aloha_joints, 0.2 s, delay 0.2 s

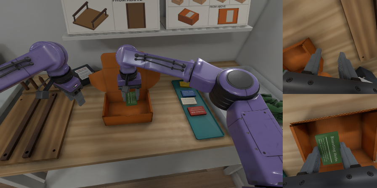R joints 102 12 81 70 -42 -108 92, 558 -13 941, -1 -1 -100, 0 100 -1, 48. L joints 108 49 84 99 -44 -113 51, 526 208 991, 9 0 -100, 59 81 5, 43. Torso joints 680. Base. Head -7 46. Camera 130 -10 1397, 69 -8 -72, -12 -99 0
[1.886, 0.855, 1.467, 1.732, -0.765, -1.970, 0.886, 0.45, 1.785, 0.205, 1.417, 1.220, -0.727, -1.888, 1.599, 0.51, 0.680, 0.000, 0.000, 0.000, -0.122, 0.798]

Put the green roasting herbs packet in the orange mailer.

[1.885, 0.853, 1.467, 1.730, -0.766, -1.969, 0.886, 0.45, 1.666, -0.003, 1.376, 1.021, -0.844, -1.753, 1.571, 0.39, 0.680, 0.000, 0.000, 0.000, -0.124, 0.798]
